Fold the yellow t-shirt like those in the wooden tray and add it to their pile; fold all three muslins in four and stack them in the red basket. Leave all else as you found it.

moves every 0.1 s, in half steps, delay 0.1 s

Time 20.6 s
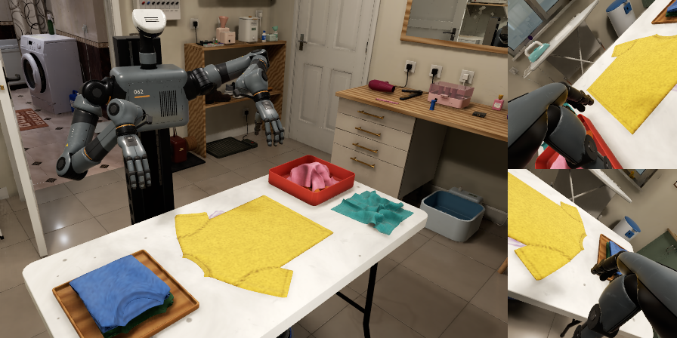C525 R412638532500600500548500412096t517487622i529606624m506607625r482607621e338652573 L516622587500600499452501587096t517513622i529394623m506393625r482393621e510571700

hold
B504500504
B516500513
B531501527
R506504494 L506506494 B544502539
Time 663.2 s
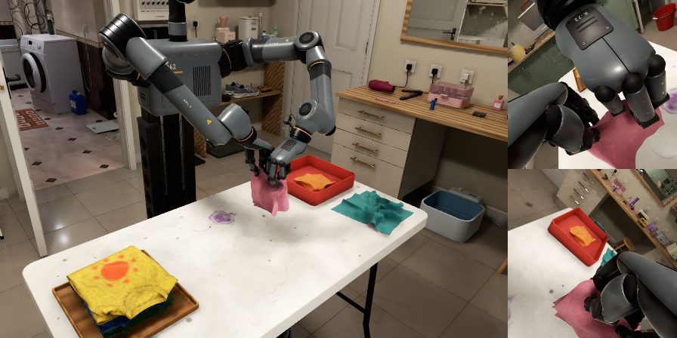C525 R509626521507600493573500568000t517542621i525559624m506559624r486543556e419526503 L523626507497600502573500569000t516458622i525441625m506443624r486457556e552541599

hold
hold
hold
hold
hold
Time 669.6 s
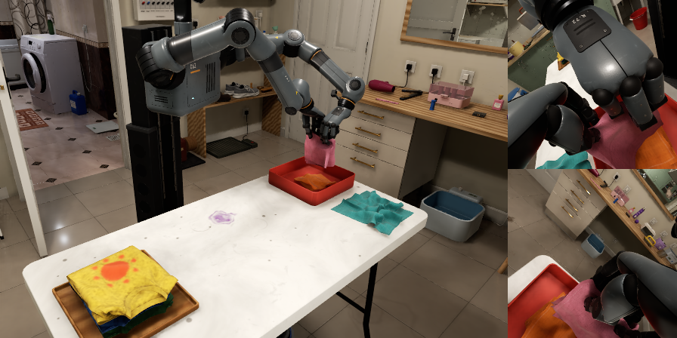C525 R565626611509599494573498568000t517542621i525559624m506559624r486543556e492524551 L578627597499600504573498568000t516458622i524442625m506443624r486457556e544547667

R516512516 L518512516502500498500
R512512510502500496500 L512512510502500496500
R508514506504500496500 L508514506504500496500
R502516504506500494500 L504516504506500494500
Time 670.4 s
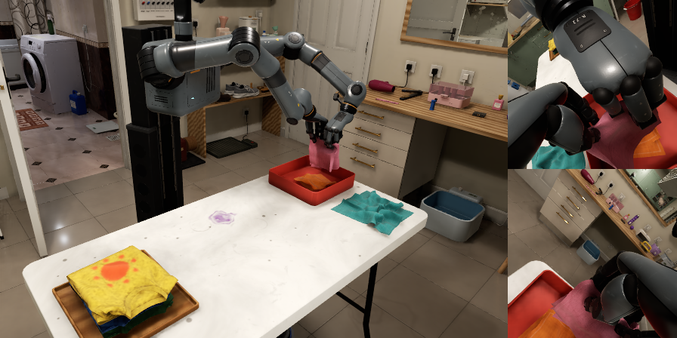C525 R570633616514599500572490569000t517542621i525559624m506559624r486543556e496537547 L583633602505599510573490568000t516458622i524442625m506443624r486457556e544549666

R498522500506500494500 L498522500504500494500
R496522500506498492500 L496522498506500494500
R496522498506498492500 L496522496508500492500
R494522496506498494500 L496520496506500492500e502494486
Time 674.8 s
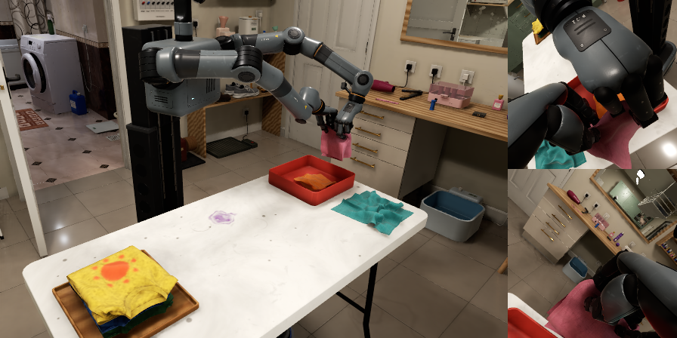C525 R584626629527596512568472568000t517542621i525559624m506559624r486543556e498550550 L598626615518596522571472565000t516458622i524442625m506443624r486457556e544545666

R518504516502500496500 L518504516504502496500
R512506510504500496500 L510506510504500496500
R506510504504500496500 L504510504504500496500
R500518502504500496500 L502518500504500496500
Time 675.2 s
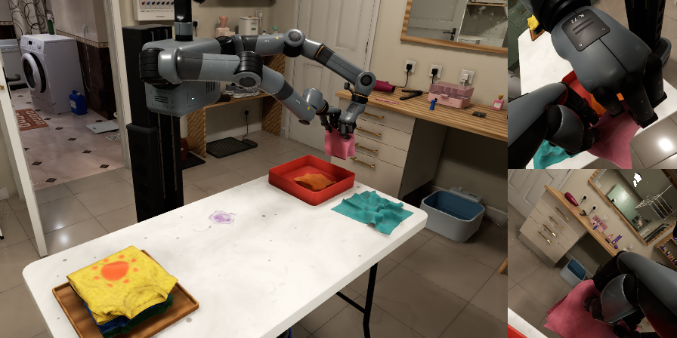C525 R589627633529595514567470567000t517542621i525559624m506559624r486543556e498555554 L602627619520595523570470564000t516458622i524442625m506443624r486457556e544546665

R498526500 L500526498
R498532500502498496500 L500532500502500496500
R498536500504498496500 L500536500504500496500
R498536500504500496500 L498538498504500496500e502506486
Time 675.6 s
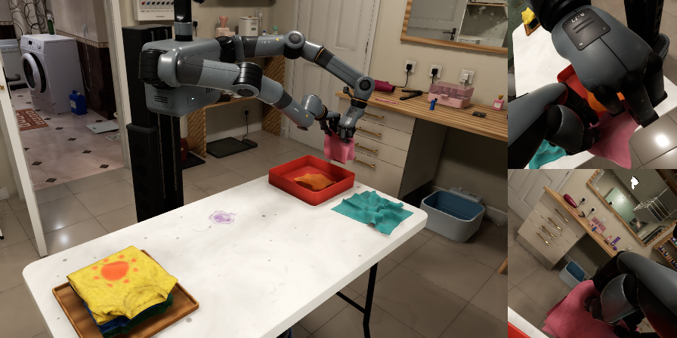C525 R589633633531594515566467567000t517542621i525559624m506559624r486543556e498563553 L602633619522594525570466563000t516458622i524442625m506443624r486457556e544548664

R500534500504500496500 L498534498502500496500e502506490
R498530500504500496500 L498528498502500496500e502508492
R494526500504500496500 L496526498504500496500e500512498
R492520496504500496500 L492520494504500496500e500506498
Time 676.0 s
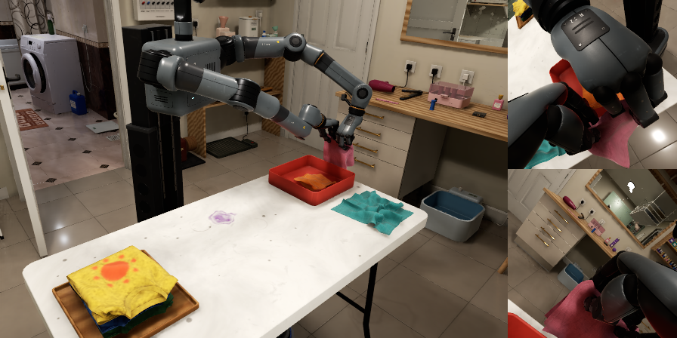C525 R589640633534592518565463566000t517542621i525559624m506559624r486543556e496574552 L602640619525593528569463563000t516458622i524442625m506443624r486457556e545550662

R488516488504498496500 L488516488504500496500e500500496
R482516484504498494500 L482514484504500496500e500494494
R478514480504500494500 L478514480504500494500
R476514480506500496500 L476514478504500496500
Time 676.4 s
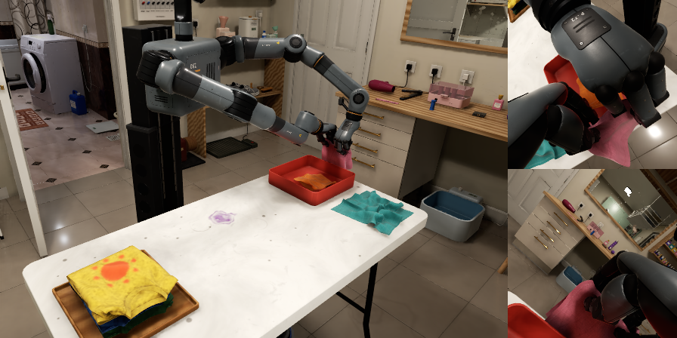C525 R586644631537591521563459566000t517542621i525559624m506559624r486543556e492583547 L600644617527591531567459561000t516458622i524442625m506443624r486457556e545551661

R478512480504500496500 L478512478504502496500
R478514482504500496500 L478514482504502496500
R480512484504498496500 L478512482504500496500e500502498
R480512484504498496500 L480512484502500496500e500504502
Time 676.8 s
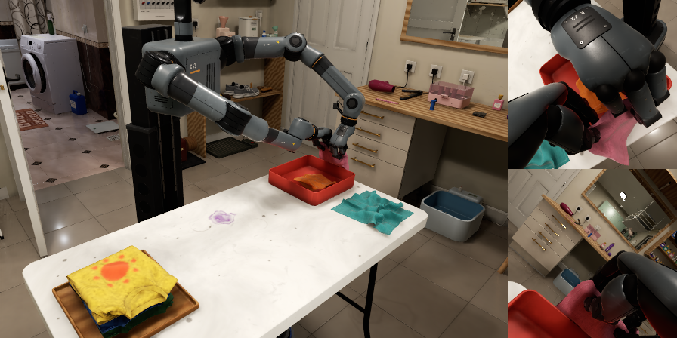C525 R582647627540589523562455564000t517542621i525559624m506559624r486543556e487591540 L595647613531589533566455560000t516458622i524442625m506443624r486457556e545549659

R480512484 L482512484502500496500e500500496
R480512486504500498500 L482512482e500498488
R480512482504500496500 L480510482504500498500e500500488
R480512482504498496500 L480510482504500496500e500498488
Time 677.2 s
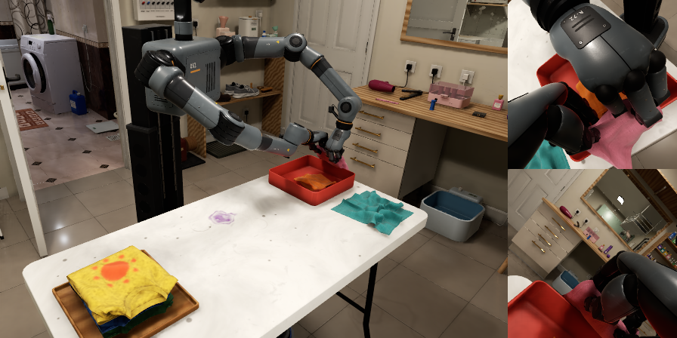C525 R578650623541587526561452564000t517542621i525559624m506559624r486543556e482597536 L591650609533588535565452559000t516458622i524442625m506443624r486457556e545550658

R480508482504500496500 L480508480504500496500
R480508484504500496500 L480508482504500496500
R480508484 L480508482502500496500
R482508484502498498500 L480508484502500498500
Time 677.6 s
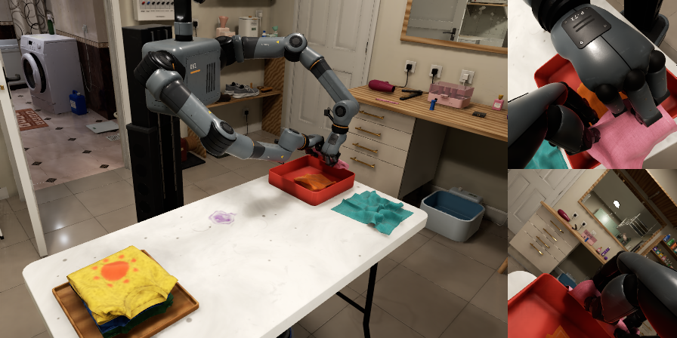C525 R574652619544585528559449562000t517542621i525559624m506559624r486543556e476603532 L587652605535586538564448557000t516458622i524442625m506443624r486457556e545549655

R488504490502500498500 L490504490502500498500
hold
hold
L500500500
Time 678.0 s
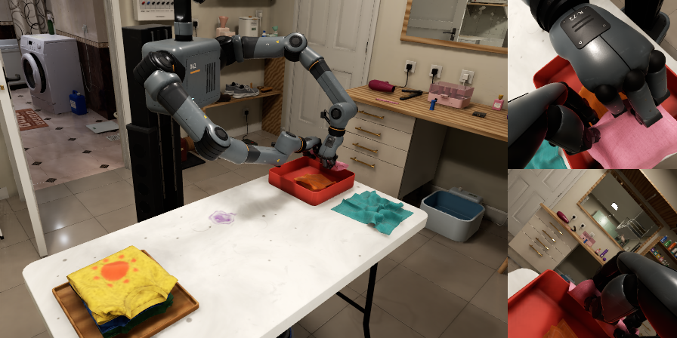C525 R571653617545584529558447562000t517542621i525559624m506559624r486543556e472606530 L585653603537585539563447557000t516458622i524442625m506443624r486457556e545549653

hold
hold
R498500500 L500500498
L500500496
hold
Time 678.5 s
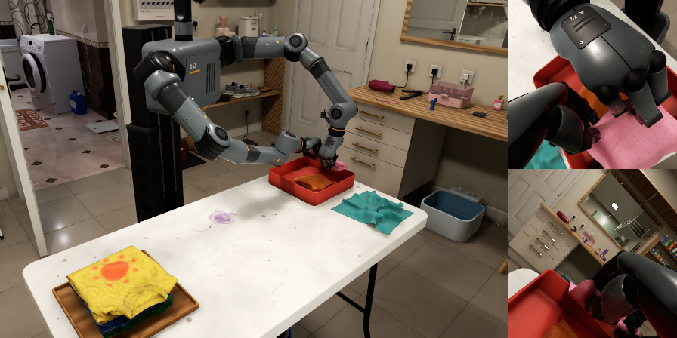C525 R571653617545584529559448562000t517542621i525559624m506559624r486543556e472606530 L585653603537585539563447557000t516458622i524442625m506443624r486457556e545549653

hold
hold
R492502494502498498500 L492500494
R486504488504498496500 L486504488502500498500
R482504486 L482504484504500496500
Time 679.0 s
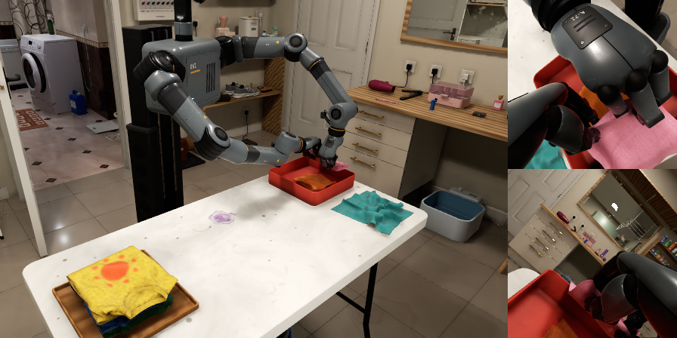C525 R571653617545584530558447562000t517542621i525559624m506559624r486543556e471607530 L584653602537585539563447557000t516458622i524442625m506443624r486457556e545549653

R482504486504500496500 L482504484504500496500
R484506486 L484504484504500496500e500506492
R484506488504500496500 L486506486504502496500
R486504488 L488506488
